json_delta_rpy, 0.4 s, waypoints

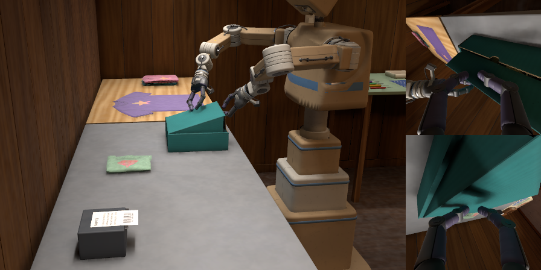R 523 -72 131, 27 66 -70, -57 70 43, 15, tips 0 -16 146, 0 16 146. L 402 -11 134, 45 -66 -60, 20 73 -65, 16, tips 0 16 146, 0 -16 146. Base. Camera 746 1788 628, -13 -94 -32, -99 14 0

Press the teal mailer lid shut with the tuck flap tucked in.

{"right": {"position": {"x": -3.5, "y": -0.5, "z": -8.8}, "rotation": {"roll": -0.2, "pitch": 0.4, "yaw": 0.1}, "grip": 0.15, "thumb": {"thumb_x": 0.0, "thumb_y": -4.5, "thumb_z": 1.9}, "index": {"index_x": 0.0, "index_y": -0.2, "index_z": -0.1}}, "left": {"position": {"x": -0.1, "y": 0.0, "z": -8.9}, "rotation": {"roll": 0.0, "pitch": -0.1, "yaw": 0.0}, "grip": 0.12, "thumb": {"thumb_x": 0.0, "thumb_y": -0.9, "thumb_z": 0.1}, "index": {"index_x": 0.0, "index_y": -0.8, "index_z": 0.3}}, "base": {"forward": -0.1, "left": 0.0, "turn_left": 0.0}}
